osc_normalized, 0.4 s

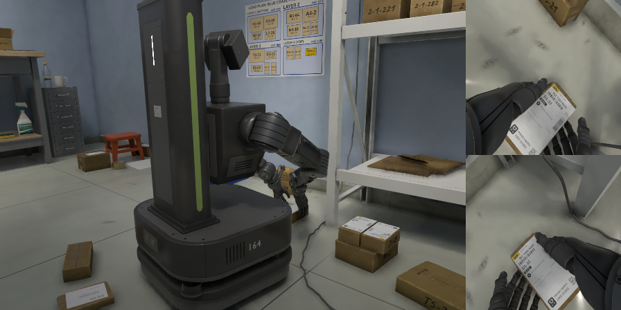R 564 156 75, 11 83 -54, 43 -53 -73, 22, tips 58 74 72, 26 105 95, 5 112 100, -17 105 96, -37 89 83. L 567 168 75, 41 -74 -54, -22 -65 73, 12, tips 50 -79 71, 25 -99 98, 4 -107 103, -17 -102 98, -38 -93 81. Base. Camera -586 -918 673, 58 78 -22, 80 -60 -3

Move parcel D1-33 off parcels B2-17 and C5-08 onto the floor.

[0.000, 0.000, 0.000, 0.000, 0.000, 0.000, 0.47, 0.000, 0.000, 0.000, 0.004, 0.018, -0.021, 0.001, 0.028, -0.015, -0.002, 0.035, -0.016, -0.007, 0.019, -0.012, -0.004, 0.003, 0.002, 0.000, 0.000, 0.000, 0.34, 0.044, 0.025, 0.012, 0.026, -0.086, -0.052, 0.008, -0.092, -0.055, -0.006, -0.083, -0.051, 0.005, 0.016, 0.008, 0.000, 0.000, 0.000]
